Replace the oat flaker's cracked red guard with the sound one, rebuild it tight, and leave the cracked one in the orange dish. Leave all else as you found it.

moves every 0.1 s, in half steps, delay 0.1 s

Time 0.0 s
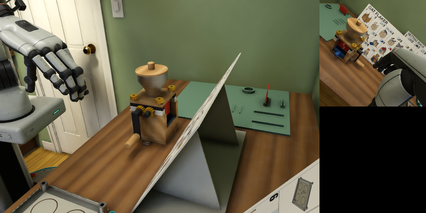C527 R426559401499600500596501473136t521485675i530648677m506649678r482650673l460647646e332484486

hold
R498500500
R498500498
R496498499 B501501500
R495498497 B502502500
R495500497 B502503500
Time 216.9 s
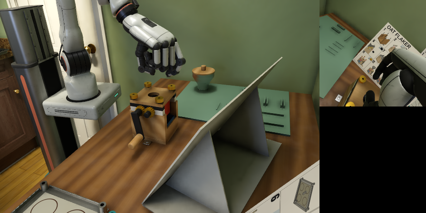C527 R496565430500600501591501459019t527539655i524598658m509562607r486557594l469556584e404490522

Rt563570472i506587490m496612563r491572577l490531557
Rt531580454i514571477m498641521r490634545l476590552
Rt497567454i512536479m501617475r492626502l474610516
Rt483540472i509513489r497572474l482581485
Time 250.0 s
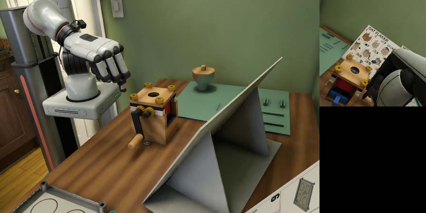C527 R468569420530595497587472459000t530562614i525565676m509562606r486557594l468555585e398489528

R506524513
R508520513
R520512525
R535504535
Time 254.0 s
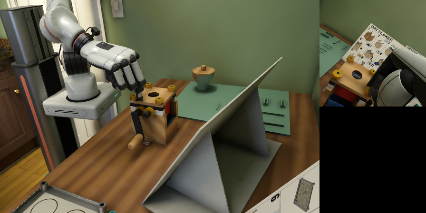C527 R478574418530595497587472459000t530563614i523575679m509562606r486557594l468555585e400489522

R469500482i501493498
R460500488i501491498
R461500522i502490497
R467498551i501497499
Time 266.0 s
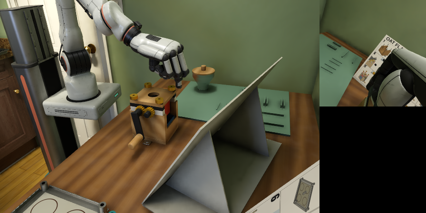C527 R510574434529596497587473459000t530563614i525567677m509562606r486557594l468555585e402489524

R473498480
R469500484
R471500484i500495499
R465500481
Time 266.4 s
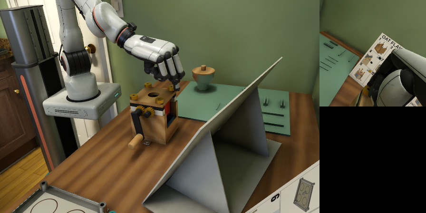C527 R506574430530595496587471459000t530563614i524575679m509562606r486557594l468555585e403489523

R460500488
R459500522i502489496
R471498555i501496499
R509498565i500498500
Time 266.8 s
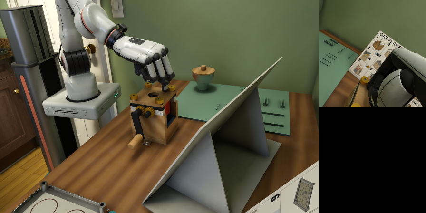C527 R498574431530595497586471459000t530563614i525565675m509562606r486557594l468555585e401489525

R546498554i499503501
R563500519i499503501
R556498484
R531500463
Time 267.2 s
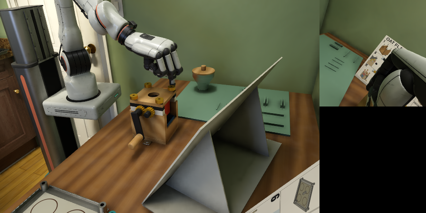C527 R508574438529596496587472459000t530562614i525566676m509562606r486557594l468555585e399489529

R505500461
R483498468
R473498480
R471498484
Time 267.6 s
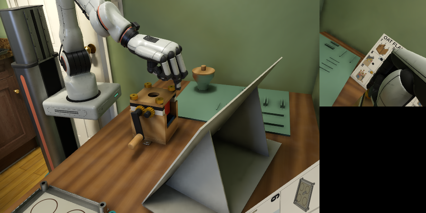C527 R508574431529596497587472459000t530563614i524571678m509562606r486557594l468555585e403489523

R471498484
R465500481
R458500488
R460500520i501492497
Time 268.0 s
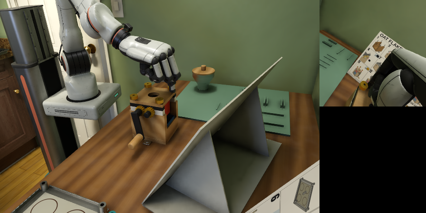C527 R502574427530595496587471459000t530563614i524571678m509562606r486557594l468555585e403489522

R460498548i500497499
R444498532i500501500
R425498501i500502501
R417500502i500503501
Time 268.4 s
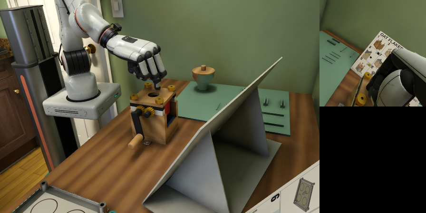C527 R491574433530595495586471459000t530562614i525565676m509562606r486557594l468555585e398489531

R423502525
R448500548
R480500559
R517500562
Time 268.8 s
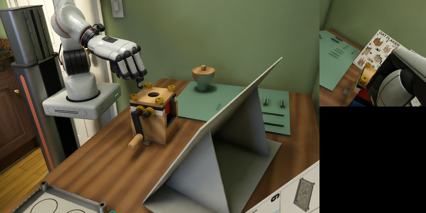C527 R478574440531595496586470459000t530563614i525568677m509562606r486557594l468555585e394489541

R544500552
R555500518
R550498481
R527500462
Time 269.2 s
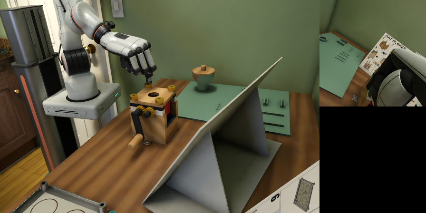C527 R487574447529596496587472459000t530563614i525568677m509562606r486557594l468555585e390490545

R503500463
R490498471i500498499
R482498474i500497499
R479498479i500497499
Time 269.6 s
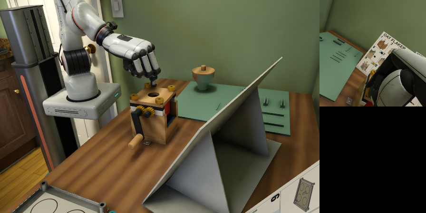C527 R488574441529596497587472459000t530563614i524573678m509562606r486557594l468555585e394489538

R475498483i500498499
R467500484i500495499
R460500490i500493498
R458500520i501491498
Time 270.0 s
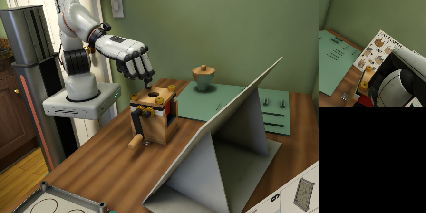C527 R483574437530595496587471459000t530563614i524573678m509562606r486557594l468555585e395489537

R467498549
R482498541i500499500
R494500515
hold
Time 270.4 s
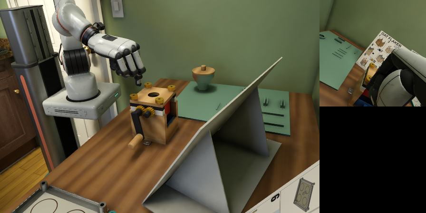C527 R477574444530595496586471459000t530563614i525567677m509562606r486557594l468555585e392490546

hold
R530498524
R557498542
R564500521
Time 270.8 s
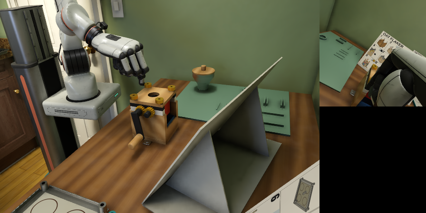C527 R481574447530595497587472459000t530563614i524568677m509562606r486557594l468555585e391490546

R556500484
R533500463
R508498458
R485496468
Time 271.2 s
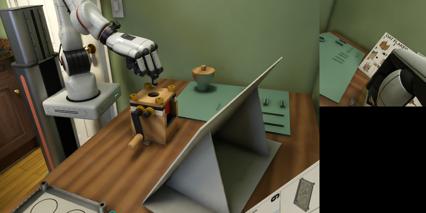C527 R491574443529596497587473459000t530563614i524568677m509562606r486557594l468555585e392489540

R473498482
R472500486
R473500484i501496499
R467500480i501495499
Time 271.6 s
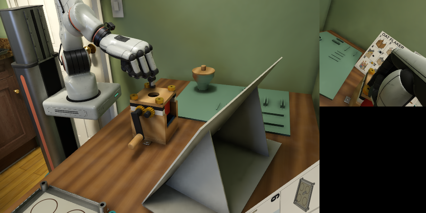C527 R486574439530595497587471459000t530563614i523576679m509562606r486557594l468555585e394489537

R462500487i501493498
R463500522i501491497
R471498555i500496499
R509498565i500501500
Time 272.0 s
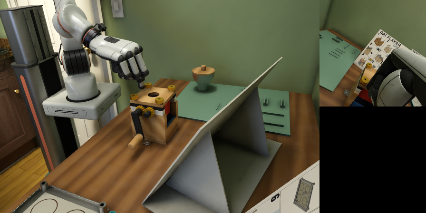C527 R479574440530595496586471459000t530563614i525566676m509562606r486557594l468555585e394489540

R548500554
R563500519
R558498484i500499500
R533500463
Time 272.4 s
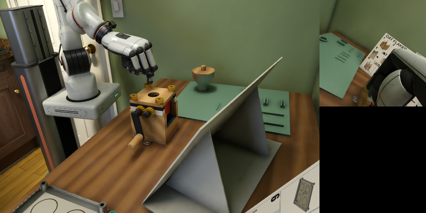C527 R488574448529596496587472459000t530563614i525568677m509562606r486557594l468555585e390490545

R506500459i500499500
R486498470i500501500
R473498482
R471498484
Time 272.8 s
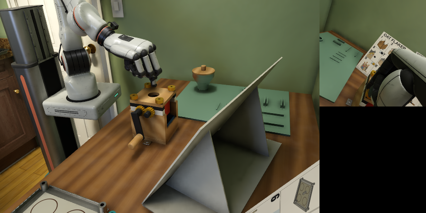C527 R489574441530595497587472459000t530563614i524570677m509562606r486557594l468555585e394489537

R471500480i500498499
R463500479i500495499
R456502486i501493498
R459500522i501493498
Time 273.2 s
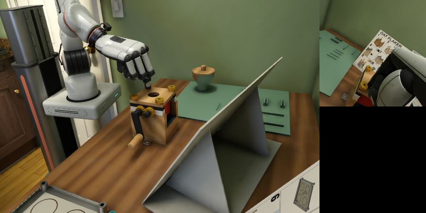C527 R483574436530595496587471459000t530563614i524570678m509562606r486557594l468555585e395489537

R471498555i500497499
R509498565i499500500
R548500554i500502501
R563500519
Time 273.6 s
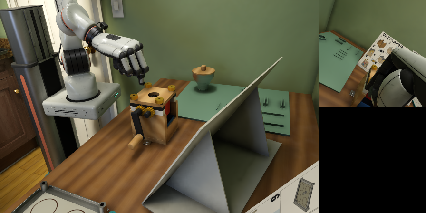C527 R481574447530595496586471459000t530563614i525567677m509562606r486557594l468555585e391490546

R556500484
R531500463
R506500459
R486498470
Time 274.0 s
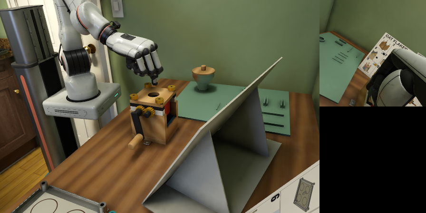C527 R491574443529596497587472459000t530563614i525567677m509562606r486557594l468555585e392489540

R475498481
R471498482
R469498478i500496499
R465500481i500493498
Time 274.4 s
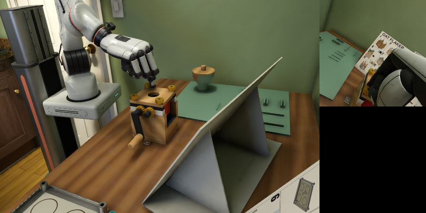C527 R487574439530595497587471459000t530563614i524575679m509562606r486557594l468555585e394489537

R458500488
R460500520i501492498
R469498549i500497499
R482498541i500501500
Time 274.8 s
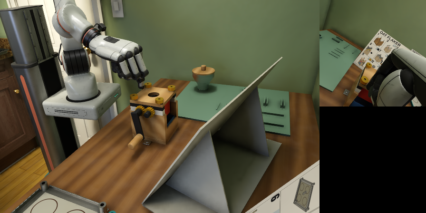C527 R479574440530595496586471459000t530563614i525566676m509562606r486557594l468555585e394489540

R494500517i500502501
R500502502
hold
R500496500
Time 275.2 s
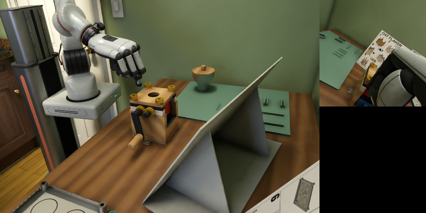C527 R477574443530595496587471459000t530563614i525567677m509562606r486557594l468555585e392490546

R502480502
R507464503501500504500
R524460511502498512500
R541464518503498520500
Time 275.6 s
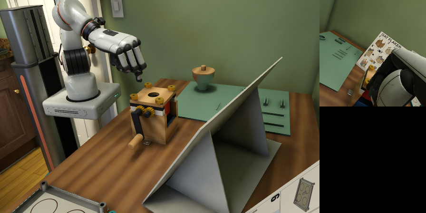C527 R478569444527596497587474459000t530563614i525567677m509562606r486557594l468555585e391490546

R552472523503500524500
R556474524504500526500
R552478523503500522500
R543482518501500518500
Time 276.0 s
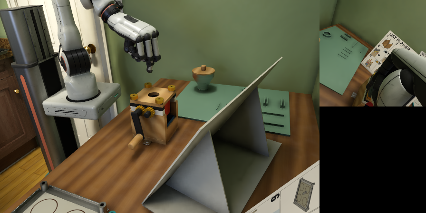C527 R488563449509600500591492459000t530563614i525567677m509562606r486557594l468555585e390490542

R530488514500500514500
R522492509501500510500
R511496507
hold
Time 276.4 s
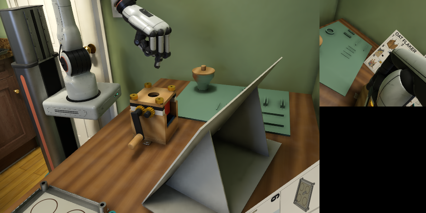C527 R494561452499600500591501458000t530563614i525567677m509562606r486557594l468555585e393489536

hold
hold
hold
Rt499500511i499513504m500500506
Rt497490541i497539507m498506531
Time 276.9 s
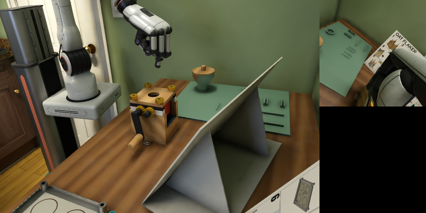C527 R494561452499600501591501458000t530563614i525567677m509562606r486557594l468555585e393489536

Rt494456560i502562504m498537560l501500500
Rt493431549i505564498m499572563
Rt495433521i506538496m502577539l502500500
Rt498462501i504522495m502550512
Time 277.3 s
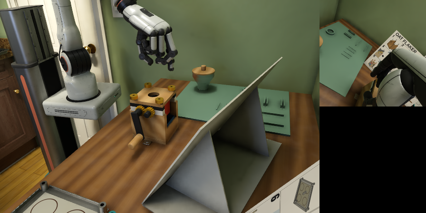C527 R494561452499600501591501458065t524524675i526627682m507595666r486557594l469555585e393489536

Rt499485497i506509497m502523500
hold
hold
Rt500499500
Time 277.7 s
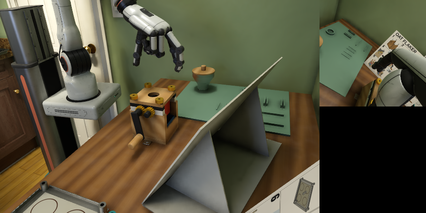C527 R494561452499600501591501458136t522486675i533644679m509648678r486557594l470555585e393489536

hold
Rt500507501i500503499m500499500
R510500513t500509501i500500499m500493500
R526500529t500508501i500500499m500490500
R541498545t500504500i500501499m500495500
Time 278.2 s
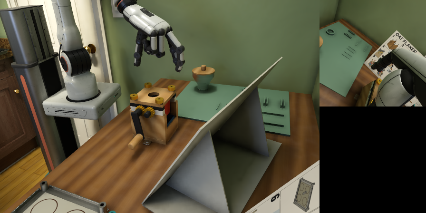C527 R495561453499600501591501458132t522491676i533641679m509647678r486557594l470555585e393489536

R550498553i501504498m500496500
R558498564500498500500i501506498
R565500570t500501500i501510497m500499500
R567498573t500505501i500508498m500498500r500500499l500500498
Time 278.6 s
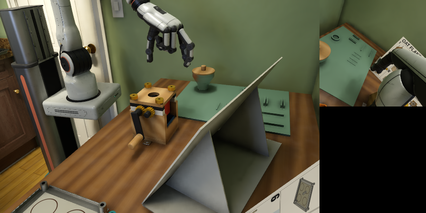C527 R505561464498600500591502459121t522495676i533636681m509639678r486557594l470555585e393489535

R567498573t499500500m500499500r500500501l500501500
R567498575t500499500i500503498r500500501
R569500575r500500501l501500501
R567500573i500499499
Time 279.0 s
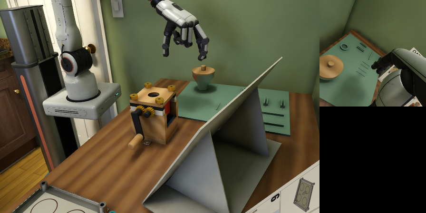C527 R520561480498600500591502459123t521496677i533643679m509638678r486557594l469556585e396489532

R567502573t500499500i500497500
R565512572
R560526568
R546542552
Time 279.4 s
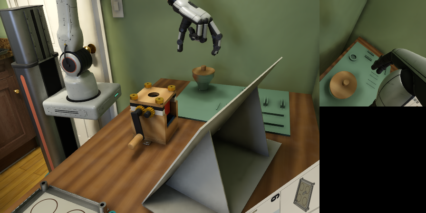C527 R536562496498600500591502458123t521495677i533639678m509638678r486557594l470555585e405489529

R533554536
R517554518
R505546507
R498526502
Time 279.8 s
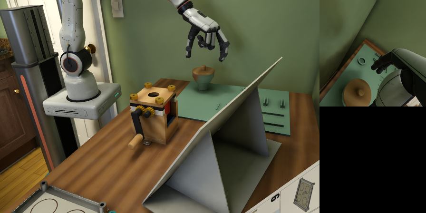C527 R544573504498600500591502459123t521494677i533639678m509638678r486557594l470555585e413490529

R498508498
hold
hold
hold
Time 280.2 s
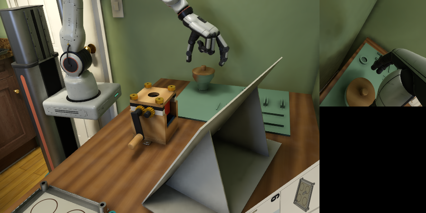C527 R544577505499600500591501459123t521494677i533639678m509638678r486557594l470555585e413490529

hold
hold
R496498499
hold
R498498498
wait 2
R496520503
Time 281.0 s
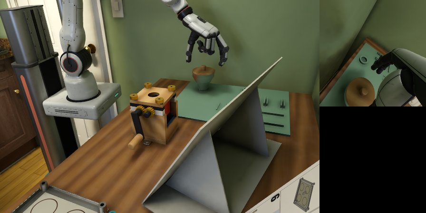C527 R544577504499600500591501459123t521494677i533639678m509638678r486557594l470555585e413490529

R497544505
R497558505
R497558505
R495548505
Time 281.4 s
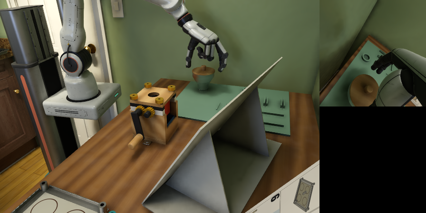C527 R544585505498600500591501459123t521494677i533639678m509638678r486557594l470555585e415491529

R494534503
R496516501
hold
hold
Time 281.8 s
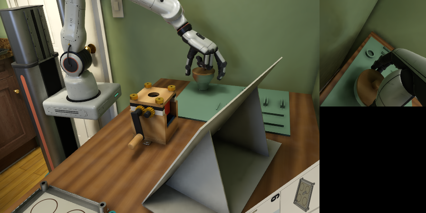C527 R543593506499600500591501459123t521494677i533639678m509638678r486557594l470555585e417491529

Rt500503500i500499500m500497500
Rt500505500i500496500m500495500
Rt500505500m500495500
Rt500505500i500497500m500495500
Rt500505500i501497500m500495500
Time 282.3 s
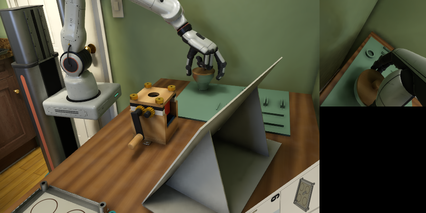C527 R543593506499600500591501459113t522500677i533635678m509633678r486557594l470555585e417491529

Rt500505500i501497500m500495500
Rt500504500i500497500m500495500
Rt500504500i500497500m500495500
Rt500504500i500497500m500495500
